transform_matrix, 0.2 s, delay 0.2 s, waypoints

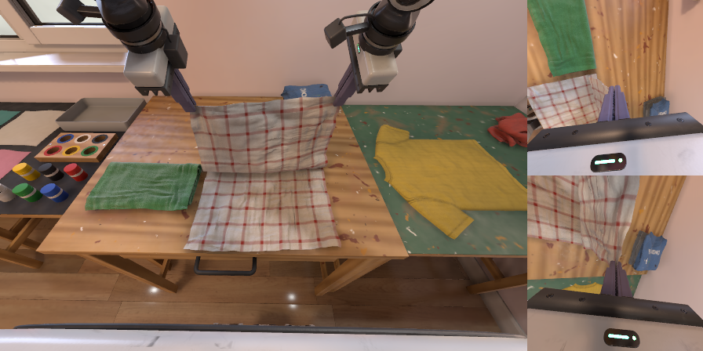R 597 -180 1057, 47 0 -88, 88 9 47, 2. L 549 179 1067, 43 0 -90, 90 0 43, 2. Base. Camera 146 1 1303, 63 1 -77, 1 -100 0
right matrix: -0.081 0.879 0.471 0.597 0.996 0.091 0.001 -0.180 -0.042 0.469 -0.882 1.057; gripper: 0.002
left matrix: 0.000 0.902 0.432 0.549 1.000 0.000 -0.001 0.179 -0.001 0.432 -0.902 1.067; gripper: 0.002
base: 0.000 0.000 0.000

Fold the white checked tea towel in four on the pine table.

right matrix: -0.081 0.878 0.472 0.597 0.996 0.091 0.001 -0.180 -0.042 0.470 -0.882 1.057; gripper: 0.001
left matrix: 0.000 0.902 0.432 0.549 1.000 0.001 -0.001 0.179 -0.001 0.432 -0.902 1.068; gripper: 0.005
base: -0.001 0.000 0.000
